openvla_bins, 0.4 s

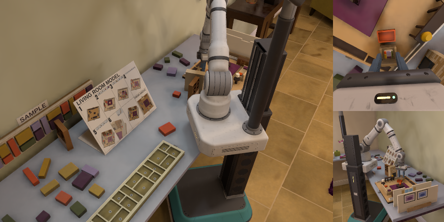R 230 -272 1853, -2 74 67, 6 67 -74, 38. Base. Camera 1102, 1 -73 -68

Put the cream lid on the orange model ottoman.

87 107 93 128 142 142 128 128 128 128
